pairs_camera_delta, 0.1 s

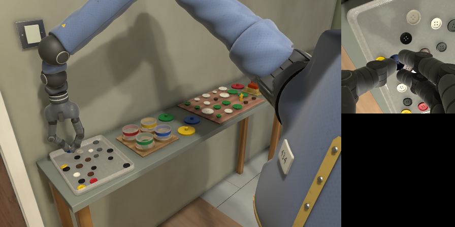R -365 116 998, 3 90 45, 96 -14 23, 0, tips 0 -13 177, 15 9 178, -15 9 178. Base. Camera 612, -3 -90 -44

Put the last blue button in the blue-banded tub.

position x=+42 y=-13 z=-4 rotation rx=-0.1 ry=-1.3 rz=-0.7 thumb thumb_x=+0 thumb_y=+6 thumb_z=-3 index index_x=+0 index_y=-4 index_z=-2 middle middle_x=+0 middle_y=-4 middle_z=-2 | base forward=+0 left=+0 turn_left=+0.0
